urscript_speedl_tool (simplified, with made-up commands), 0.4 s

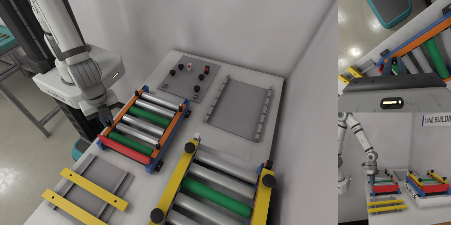R -237 550 409, 0 100 0, 84 0 55, 15. Base. Camera 1501, -2 78 63, 100 3 0

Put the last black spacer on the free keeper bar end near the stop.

speedl(in_tool([0.000, 0.000, 0.033, 0.00, 0.00, 0.00]), a=5)
rq_move(255)
set_base([0.000, 0.000, 0.000])
